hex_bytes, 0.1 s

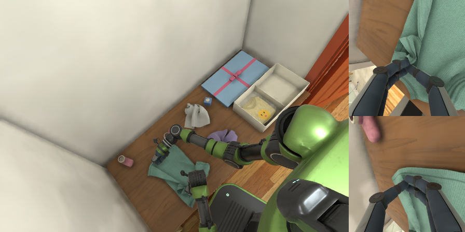R -289 1221 300, -46 78 -42, 57 63 53, 0, tips 0 -5 144, 12 4 146, -12 4 146. L -102 1221 140, -38 86 -35, 37 48 79, 0, tips 0 6 145, 12 -3 146, -12 -5 148. Base. Camera 1257, -13 89 43, 99 15 0

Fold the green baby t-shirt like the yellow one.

7EE78A7B27537D17B8E098007CA8048008307FF800835805800800800800800800FF0800800800800800800800800800800800800
